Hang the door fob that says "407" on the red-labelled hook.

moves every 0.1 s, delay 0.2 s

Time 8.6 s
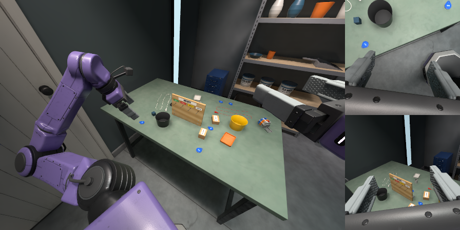C540 R551522302486507599598491515094e602532176 L457575352535590526541510409094e392585301 E546540

hold
L507503501500498499500
L518508503500495497500
L533514507500490495500
L546520509500486493500
L554524511501484492500
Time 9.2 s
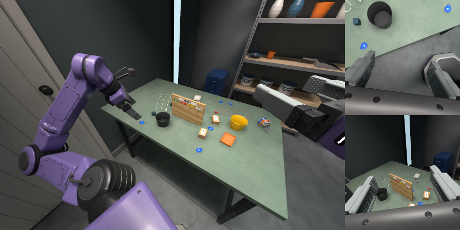C540 R551522302486507599598491515094e602532177 L462577354536589528546509412094e393587304 E546540

L558526511501483491500
L559526510501482490500
L559526510501482490500
L558526510501483490500
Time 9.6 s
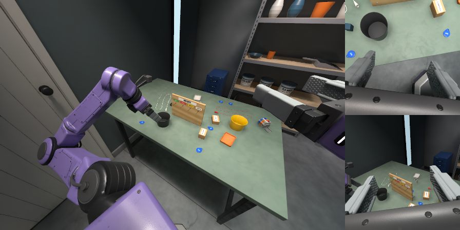C540 R551522302486507599598491515094e602532177 L481586357538585536564504423094e398589313 E546540

L558526510501483490500
L558526510502483490500
L558526510502482490500
L551523509501485491500
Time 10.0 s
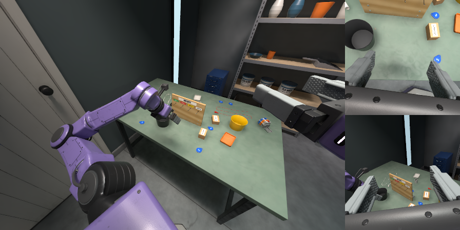C540 R551522302486507599598491515094e602532176 L502595361539581545579496439094e404583324 E546540

L540519507501488492500
L525512504501492495500
L512506502501496497500
hold
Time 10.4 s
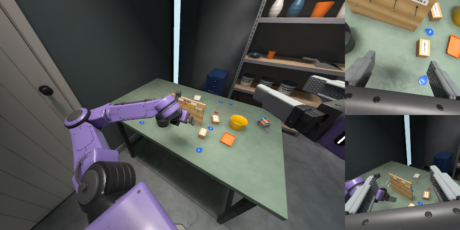C540 R551522302486507599598491515094e602532176 L517603364538577552587490452094e413575335 E546540

hold
hold
L501498501
L504491507500498500500
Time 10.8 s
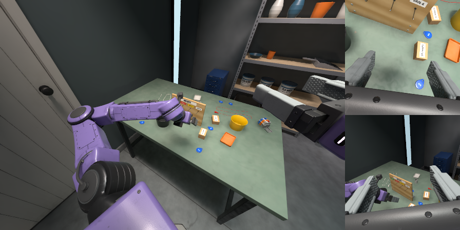C540 R551522302486507599598491515094e602532177 L518603364538576553588489453094e414574335 E546540

L509481515500496501500
L515470527500493502500
L520463536500491503500
L524462543501489503500
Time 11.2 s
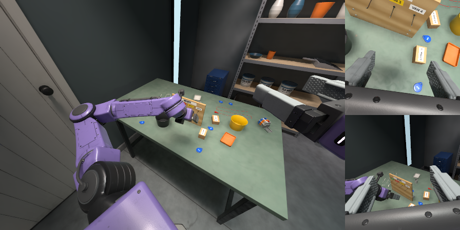C540 R551522302486507599598491515094e602532177 L521598369535576554590490457094e419570338 E546540

L527465546501488503500e545468517
L528472549501487503500e549472515
L529479552501486503500e552475512
L530488554501486503500e555481510
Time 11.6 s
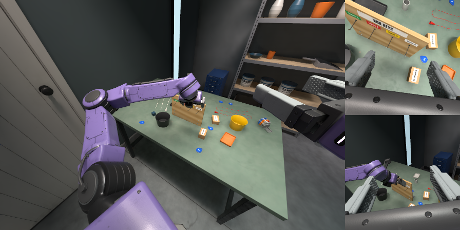C540 R551522302486507599598491515094e602532177 L530585385524578558595493470094e435558345 E546540

L531497555502486503500
L531507555502487503500
L529514552502487503500
L523516543502490502500
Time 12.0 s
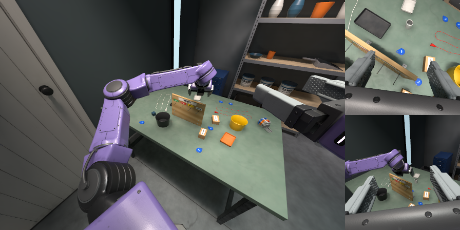C540 R551522302486507599598491515094e602532177 L541583404510578562599498486094e455552348 E546540

L517515531502492501500
L509509518
hold
hold
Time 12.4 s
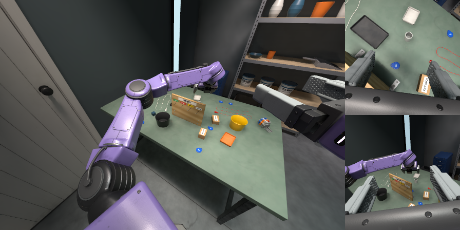C540 R551522302486507599598491515094e602532176 L548588416502577563600500497094e470553347 E546540

hold
hold
R511506494497502501500 L495494491500502500500
R523512488494505502500 L488486481501503500500
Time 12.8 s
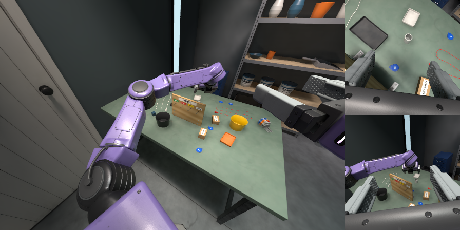C540 R551522302486507599598491515094e602532177 L548588417502577564600500497094e471554347 E546540

R537520480490509502500 L479477467502505500500
R547525474488511503500 L473473456503507500500
R553529471486513503500 L469474450503509500500
R555531471485513504500 L466479448503509500500
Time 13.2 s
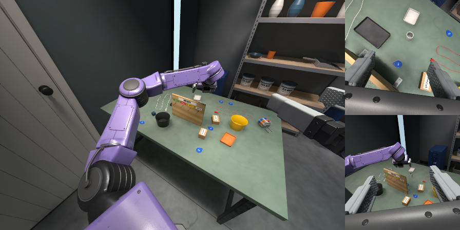C540 R562528296494516598600494507094e602536168 L542581407506575566600500492094e459551347 E546540

R556531471484513504500 L465486447503509500500
R556531472484513504500 L464493446502510499500
R556531471484514503500 L463501445502510500500
R556531471484514503500 L464508447503510500500
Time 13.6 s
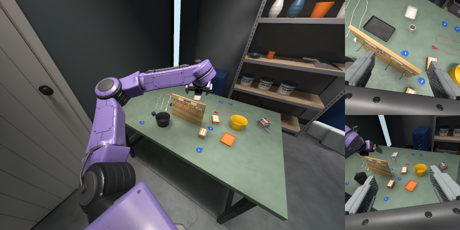C540 R582539286508534594600499492094e603545158 L530575389514572568598499480094e440552345 E546540

R556531471484514504500 L470513456503508500500
R555531472485513504500 L477513467502506500500
R548526476487512503500 L487510481
R537521481489509502500
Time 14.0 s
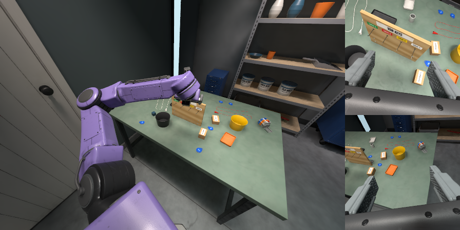C540 R602550275520550584597501476094e603552152 L519578373523569569595500469094e425560341 E546540

R522512489493506501500
R510505495
hold
hold
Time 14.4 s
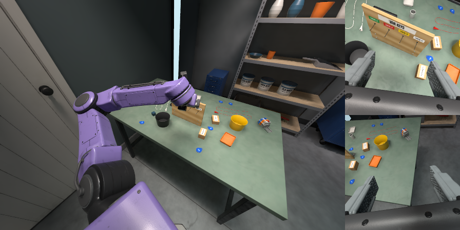C540 R611555270525559577595500469094e602554150 L517580370523569568595500468094e423561340 E546540

hold
hold
B501500505
R500500500 B504500513
B506500524
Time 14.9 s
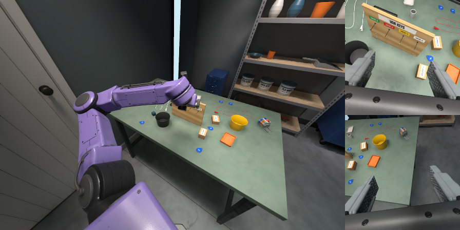C540 R611555270526559577595500468094e603554151 L517580370523569568595500469094e423561340 E546540

B509500533
R500500502 L499500501 B511500542
B513501550
B515501558
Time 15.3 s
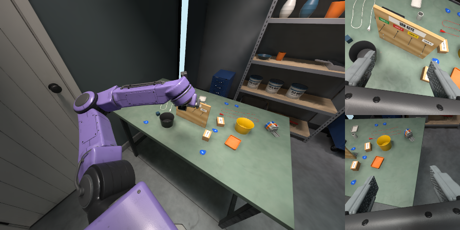C540 R611555270526559577595500468094e604554153 L517580370523569568595500469094e422561340 E546540

R499500501 L499500500 B517501564
L499501501 B519501569
B520501575
R500500501 L499500501 B521502579
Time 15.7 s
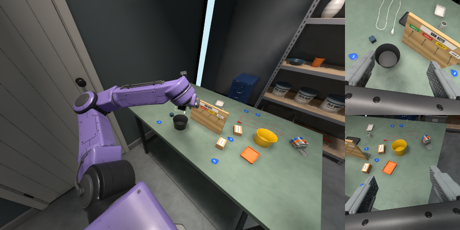C540 R611555271526559577595500468094e605553154 L517580370523569568595500469094e421562339 E546540

R499500501 B522502582
B522502582
B522502582
B522502582
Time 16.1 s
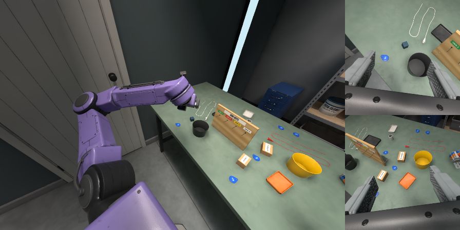C540 R611555271526559577595500468094e606553155 L517580370523569568595500469094e420562339 E546540

B522502580
B521502577
B519502573
B518501567
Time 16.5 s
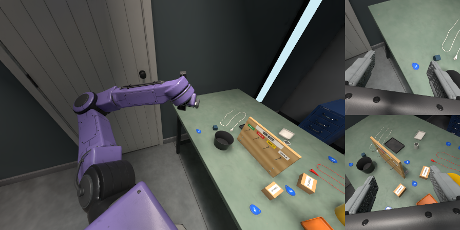C540 R611555271526559577595500468094e605553155 L517580370523569568595500469094e420562339 E546540

B516501561
B515501555
B513501548
R500500499 L500500499 B510501538
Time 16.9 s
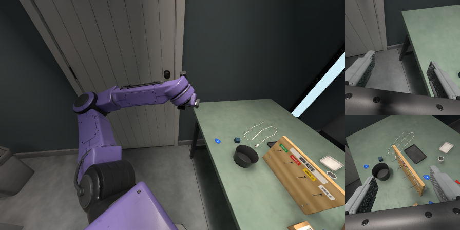C540 R611555271526559577595500468094e604553153 L517580370523569568595500469094e421562339 E546540

L501500499 B507501529
B505501520
R500499498 B503501510
R501499498 L501500500
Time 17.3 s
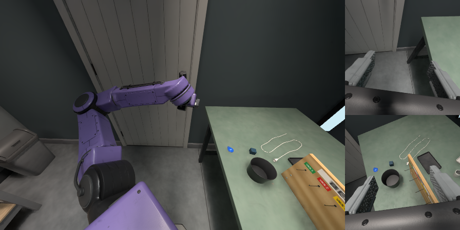C540 R611555271526559577595500468094e603553151 L517580370523569568595500468094e423562340 E546540

hold
hold
hold
L500500500
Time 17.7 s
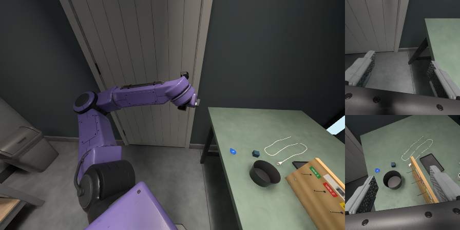C540 R611555270526559577595500468094e602554150 L517580370523569568595500469094e423562340 E546540

hold
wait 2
E492500
E472501
E442502
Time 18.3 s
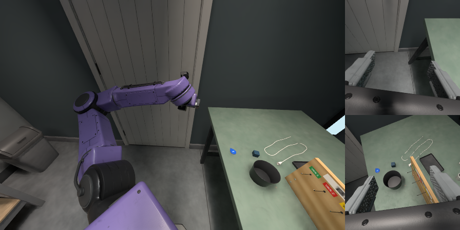C540 R611555270526559577595500468094e603554150 L517580370523569568595500469094e423561340 E546540

E409504
E380505
E359505
E346506
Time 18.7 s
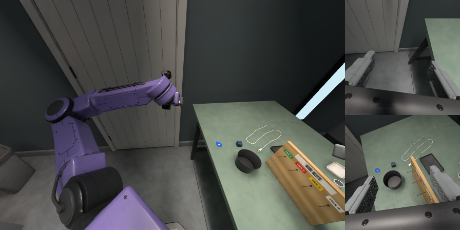C541 R597555298505559581600500493094e619553179 L481580371504569572600500494094e398561318 E532541

E344506
E351506
E369505
E395504
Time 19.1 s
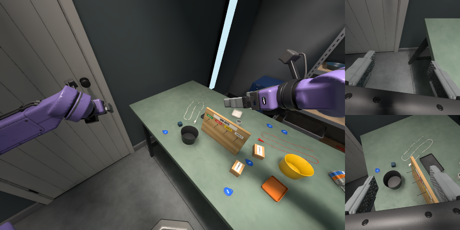C542 R537554344456559568584500555094e626553263 L400579332460569560584500555094e366561240 E495542

E428503
hold
hold
hold
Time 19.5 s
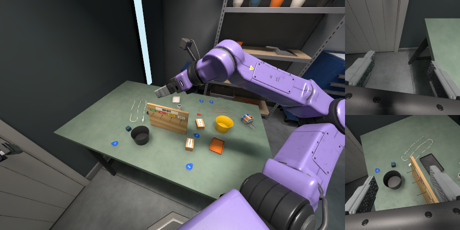C543 R486554350431559543553500585094e601553314 L367579281439569538552500585094e375560183 E470543

hold
hold
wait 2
R506506509500502500500
R512514520500505500500
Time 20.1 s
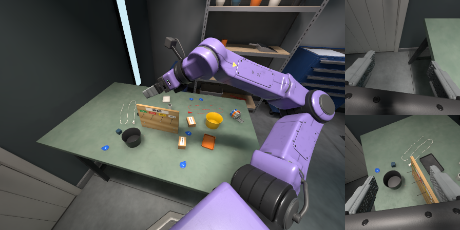C543 R482554349430559540550500587094e598553317 L365579277437569535549500587094e377560179 E468543

R520524533500508500500
R526530542500510500500
R529534548500512500500
R530535549501512500500
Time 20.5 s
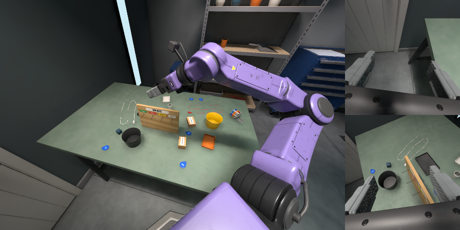C543 R486559357432559544555500584094e601559317 L365579277437569536549500587094e377560179 E468543

R530534549501512500500
R531535549501512500500
R531535549500513500500
R531535549500513500500
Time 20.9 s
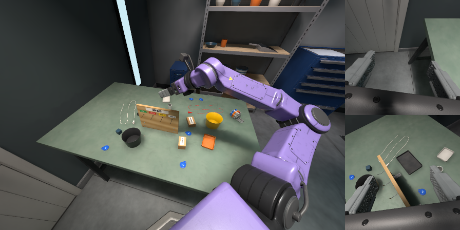C543 R497572374439558554566500575094e604567314 L365579277437569536549500587094e377560179 E468543

R530535549501513500500
R529534547501512500500
R525528540501510500500
R519520530500508500500
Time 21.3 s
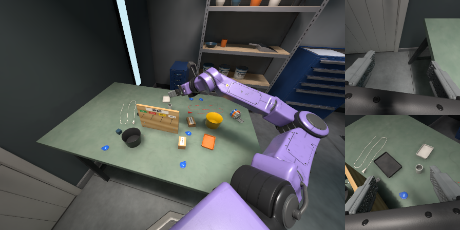C543 R507584392448558563577500564094e605571313 L365579277437569536549500587094e377560179 E468543

R511511517
hold
hold
hold
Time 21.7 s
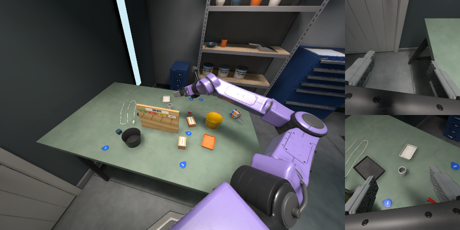C543 R514591401453558567582500557094e605571314 L365579276437569535549500587094e376560179 E468543

R509501508500501500500
R519501517500502500500
R531503529500504500500
R539504537499505500500
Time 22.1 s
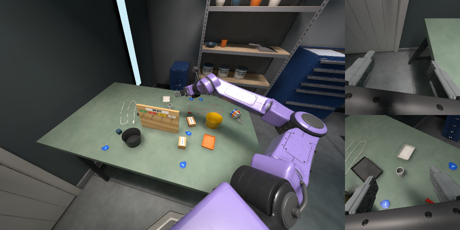C543 R516591404454558567583500556094e605572314 L365579277437569536549500587094e377560179 E468543

R544507541499506499500
R546509543499506499500
R545512543499507499500
R544515543499507499460
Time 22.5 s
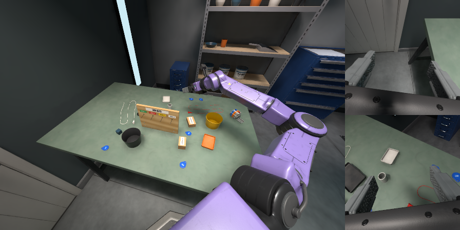C543 R531594418459559569586500551094e605572314 L365579277437569536549500587094e377560179 E468543

R542520542499508499460
R541525541498508499467
R537530540498509499500
R534536538498509499500
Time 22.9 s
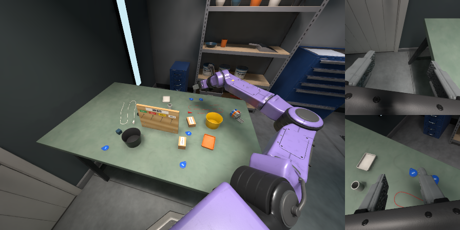C543 R546600433465561571590501543052e601568318 L365579277437569536549500587094e377560179 E468543

R527544534499510499500
R521548530499510499500
R513547522499509499500
R508541516499507499500
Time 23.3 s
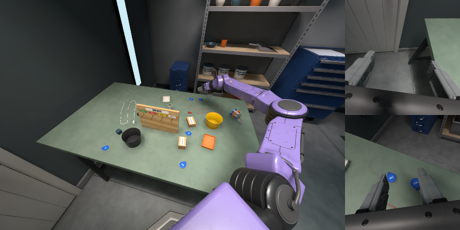C543 R556615445474563573594501533053e592566325 L365579277437569536549500587094e377560179 E468543

R503531509499505499500
R500521505
R499512502500502500500
hold
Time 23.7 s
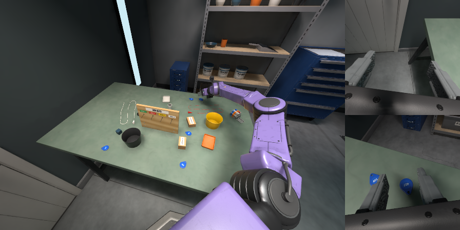C543 R559627450480564574596500526053e586568330 L365579276437569535549500587094e377560179 E468543

hold
hold
hold
R499505502500500500493
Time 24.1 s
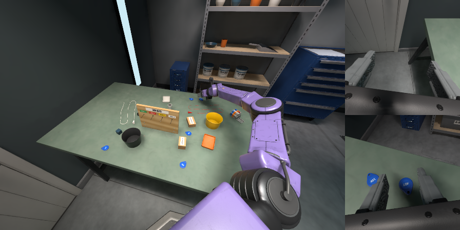C543 R559628450481564574597500525053e585568331 L365579277437569535549500587094e377560179 E468543

R499510504
R499516506500499500500
R500519506
R500517504
R500512502
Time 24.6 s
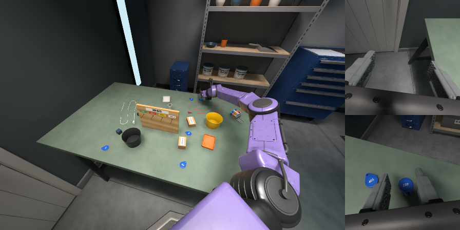C543 R558632452480564574597500526046e582571332 L365579277437569535549500587094e377560179 E468543

R499508501
R500506500
hold
R500502500
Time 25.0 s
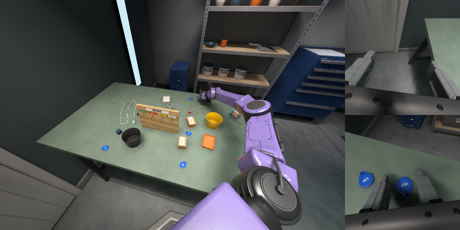C543 R558636452480564574597500526046e581574333 L365579277437569535549500587094e377560179 E468543

hold
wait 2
R500501500
R500502500500500500475
hold
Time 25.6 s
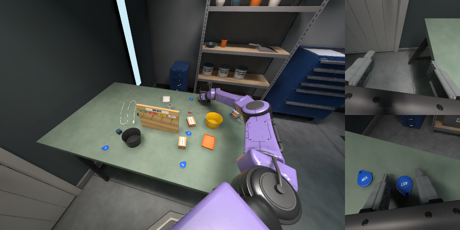C543 R558637452480564574597500526045e581574333 L365579277437569535549500587094e377560179 E468543

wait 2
R500501500
R500496500
R500489499
R497475497500498499500
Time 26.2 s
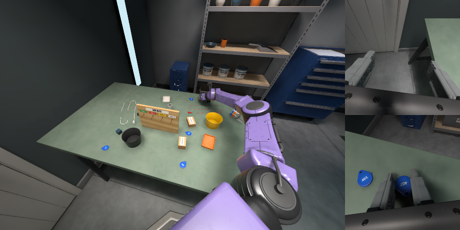C543 R558637452480564574597500526031e581574333 L365579277437569536549500587094e377560179 E468543

R494464493500496498500
R487453487501490496500
R482449481502485494500
R476448474502481492500
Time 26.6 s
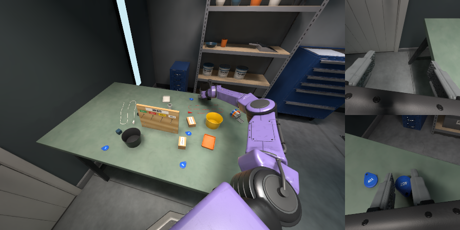C543 R557628451479564574596499529031e585568331 L365579277437569535549500587094e377560179 E468543

R471451469502479491500
R467454464502479491500
R465458461503479492500
R463462459502480492500
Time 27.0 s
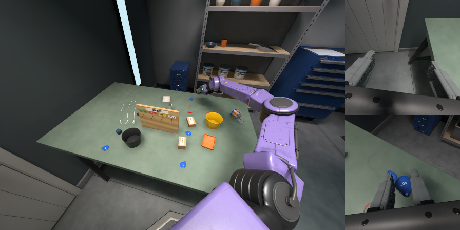C543 R548610442469565570586488549031e594564324 L365579277437569535549500587094e376560179 E468543

R461466457502481492500
R460469456502481492500
R459471454502481493500
R458474453502482493500
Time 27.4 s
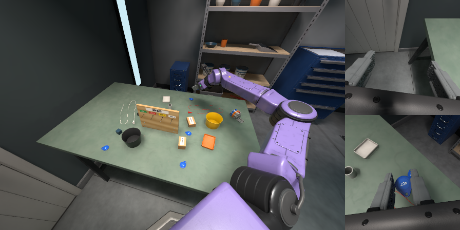C543 R535597427460566563571479567031e599565319 L365579277437569535549500587094e376560179 E468543

R457476452502482493500
R457479452501482493500
R456481452501482493500
R456484451502482493500
